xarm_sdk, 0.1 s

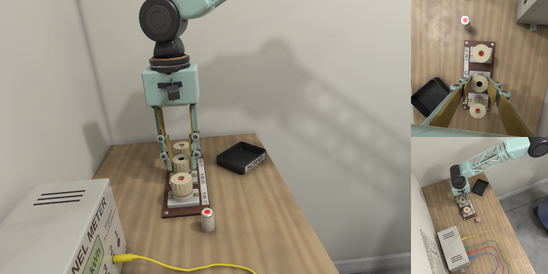R 1025 -236 74, 0 0 -100, 100 -8 0, 48. Camera 985 365 421, -4 -90 -43, -100 8 -6
arm.set_servo_cartesian([1024.6, -236.0, 73.7, -179.8, -0.1, 85.3])
arm.set_gripper_position(231)

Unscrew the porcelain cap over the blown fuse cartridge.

arm.set_servo_cartesian([1024.7, -235.7, 73.7, -179.8, -0.1, 104.8])
arm.set_gripper_position(170)
